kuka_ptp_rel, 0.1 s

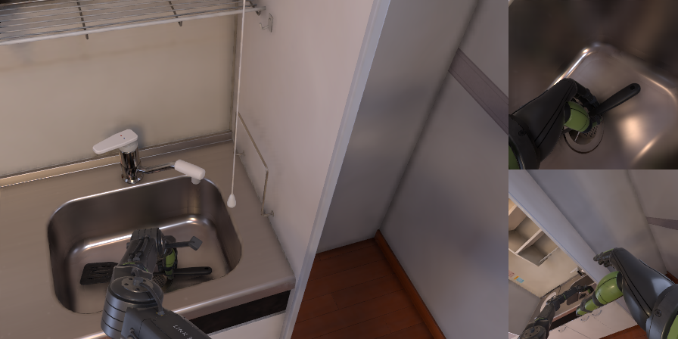R joints 60 29 0 130 -87 84 -90, 326 -73 1304, -27 93 -24, 95 29 8, 96, tips 15 -12 123, 21 106 124, 4 106 125, -13 107 122, -28 104 102. L joints 42 67 -78 48 110 -30 -3, 415 619 686, -15 -20 -97, -87 -44 22, 13, tips 14 -30 124, 21 -59 126, 3 -58 125, -13 -52 122, -28 -88 110. Torso joints 411. Camera -163 206 1879, 62 23 -75, 42 -90 7

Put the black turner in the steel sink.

L: PTP_REL {A1 -0.20, A2 -0.32, A3 0.19, A4 -0.50, A5 0.28, A6 0.01, A7 -0.45}
L: GRIP(0.0)
